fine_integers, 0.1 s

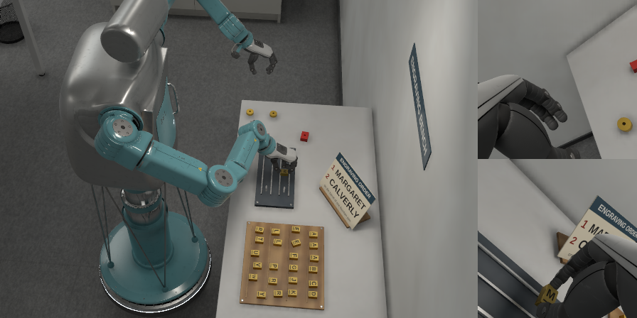R 510 7 863, 3 -1 -100, 100 -1 3, 11, tips 15 27 124, 16 63 125, 6 44 63. L 407 369 979, 0 -1 -100, -97 -24 0, 35, tips 15 -22 124, 24 -72 125, 6 -72 125. Base. Camera 458 -1265 2446, -5 64 -77, 100 8 0
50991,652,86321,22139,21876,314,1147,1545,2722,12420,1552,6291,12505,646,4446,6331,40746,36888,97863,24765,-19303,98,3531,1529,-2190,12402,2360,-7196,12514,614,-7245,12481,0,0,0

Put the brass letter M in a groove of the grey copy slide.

51211,6026,85921,22111,21880,367,0,1645,4010,12114,1738,5028,12122,645,4449,6322,40733,36898,97889,24763,-19303,112,3585,1542,-2153,12408,2349,-7211,12516,611,-7266,12487,-14,-7,-1
